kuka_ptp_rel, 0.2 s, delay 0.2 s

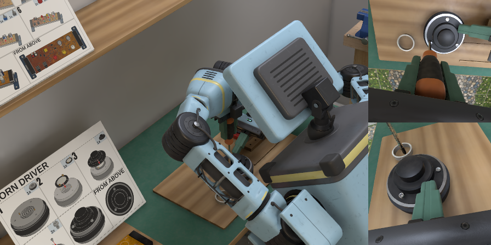R joints 106 54 -80 110 121 -46 -53, 488 -89 68, -1 84 -54, 100 1 1, 0. L joints 158 10 -101 92 -57 86 69, 453 -8 213, 0 1 -100, -14 -99 -1, 29. Torso joints 312. Base. Camera -457 1145 1360, 55 -58 -60, -76 -64 -7

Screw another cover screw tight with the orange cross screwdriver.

R: PTP_REL {A1 -0.08, A2 0.03, A3 -0.02, A4 0.01, A5 0.00, A6 0.04, A7 -0.08}
L: PTP_REL {A1 -0.45, A2 -0.16, A3 -0.13, A4 -0.19, A5 0.12, A6 0.16, A7 20.60}
L: GRIP(0.0)
